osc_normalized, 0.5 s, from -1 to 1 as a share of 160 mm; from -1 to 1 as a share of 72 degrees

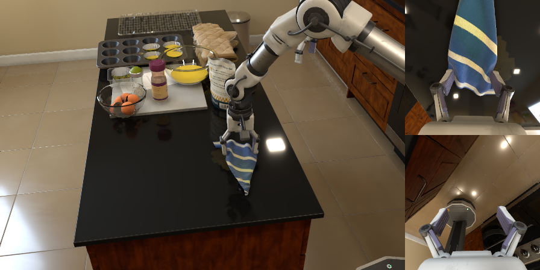R 680 -248 999, 0 0 -100, 0 -100 0, 96. L 604 304 942, -1 0 -100, 78 63 -1, 76. Camera 50 1151 1725, 51 -63 -58, -79 -61 -3

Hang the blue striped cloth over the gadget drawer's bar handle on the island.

[0.000, 0.000, 0.000, 0.000, 0.000, 0.000, -1.00, 0.019, -0.024, 0.011, 0.004, 0.000, 0.000, 0.02]
